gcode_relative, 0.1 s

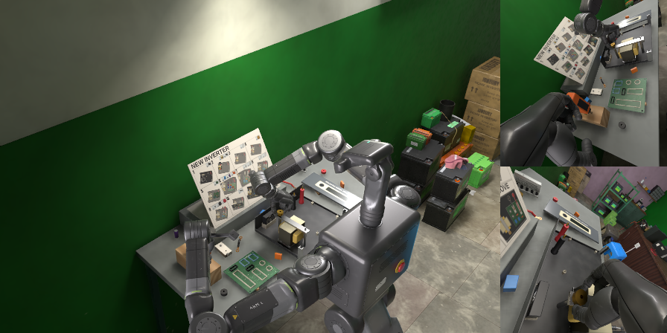R 480 -155 118, 0 0 -100, -28 -96 0, 14, tips 15 26 124, 15 66 126, 6 45 64, -10 42 56, -22 42 51. L 375 298 272, 0 0 -100, -70 71 0, 20, tips 17 -22 107, 17 -72 108, 6 -43 74, -10 -40 66, -21 -39 59. Base. Camera -497 940 1375, 59 -56 -57, -69 -72 -1

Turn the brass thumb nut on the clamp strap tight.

T1 G91 G1 X0.4 Y-0.2 Z0.1 A0.1 B-0.1 C11.8 S19.4
T1 M100 (thumb) -0.6 -1.8 0.0
T1 M100 (index) -0.1 1.1 0.0
T1 M100 (middle) 0.0 -1.0 2.8
T1 M100 (ring) 0.2 -1.0 2.6
T1 M100 (little) -0.5 -0.1 1.5
T2 G91 G1 X0.0 Y-0.6 Z0.1 A0.0 B0.0 C0.0 S20.9
